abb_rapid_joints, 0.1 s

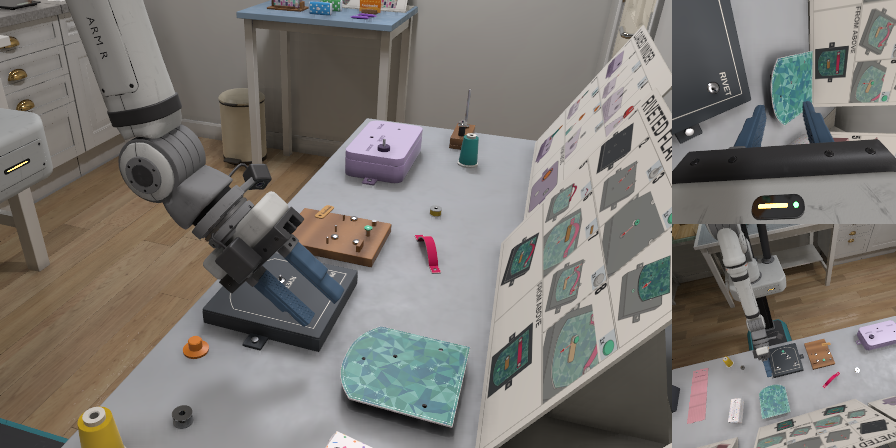R joints 1 46 120 -1 -36 91, 674 -4 79, 77 0 -64, 64 -2 77, 44. Torso joints 612. Camera 845 -495 472, -25 83 -49, 95 30 2
MoveAbsJ [0.5,46.3,119.6,-0.5,-36.5,91.2], vmax, fine, tool0;
g_MoveTo 44.1;
Set_torso [612.0];

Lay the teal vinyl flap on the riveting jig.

MoveAbsJ [1.2,51.6,116.4,0.2,-44.8,90.7], vmax, fine, tool0;
